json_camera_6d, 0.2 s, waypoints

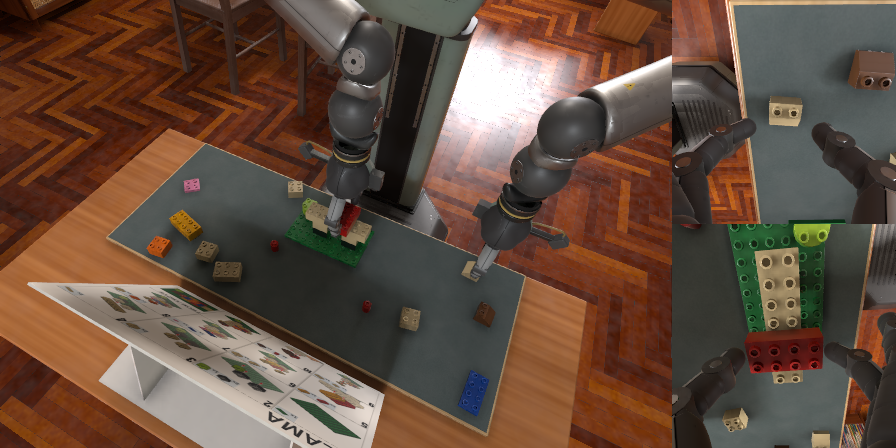R 18 -20 747, -4 60 80, 44 -71 55, 65, tips 0 -42 145, 23 80 144, 0 41 146, -23 89 140. L 274 64 746, -5 60 80, -52 67 -53, 46, tips 0 33 145, 23 -102 129, 0 -31 146, -23 -103 129. Base. Camera 688, 5 -59 -80
{"right": {"position": [0.018, -0.020, 0.747], "rotation": [-0.895, -0.378, 0.239, 0.445, -0.706, 0.550], "gripper": 0.065, "thumb": [0.000, -0.042, 0.145], "index": [0.023, 0.080, 0.144], "middle": [0.000, 0.041, 0.146], "ring": [-0.023, 0.089, 0.140]}, "left": {"position": [0.274, 0.064, 0.746], "rotation": [0.852, 0.444, -0.278, -0.522, 0.668, -0.531], "gripper": 0.046, "thumb": [0.000, 0.033, 0.145], "index": [0.023, -0.102, 0.129], "middle": [0.000, -0.031, 0.146], "ring": [-0.023, -0.103, 0.129]}, "base": [0.000, 0.000, 0.000]}

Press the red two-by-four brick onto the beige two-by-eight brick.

{"right": {"position": [-0.004, -0.030, 0.736], "rotation": [-0.931, -0.314, 0.188, 0.364, -0.738, 0.568], "gripper": 0.074, "thumb": [0.000, -0.047, 0.145], "index": [0.023, 0.094, 0.137], "middle": [0.000, 0.046, 0.146], "ring": [-0.023, 0.096, 0.135]}, "left": {"position": [0.274, 0.064, 0.746], "rotation": [0.853, 0.442, -0.278, -0.520, 0.669, -0.531], "gripper": 0.045, "thumb": [0.000, 0.032, 0.144], "index": [0.023, -0.102, 0.129], "middle": [0.000, -0.031, 0.147], "ring": [-0.023, -0.104, 0.128]}, "base": [0.000, 0.000, 0.000]}
